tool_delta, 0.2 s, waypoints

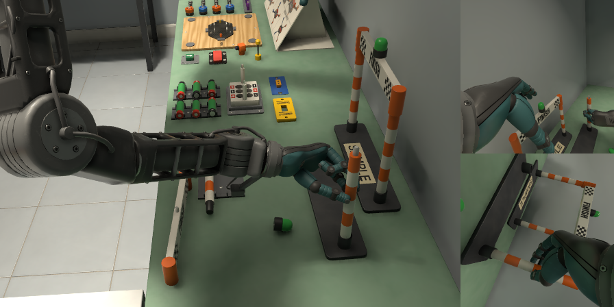R 181 618 678, 74 35 -57, 62 -2 79, 12, tips 12 31 124, 25 58 126, 5 59 125, -10 43 56. L 183 376 1004, 5 85 -53, -83 33 44, 96, tips 15 12 123, 21 -106 124, 4 -106 125, -13 -107 122. Camera 757, -3 61 79, 100 5 0

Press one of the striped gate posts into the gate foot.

R504499499500501500488t504526491i497487495m500488495r500500499 L500502500500500500500
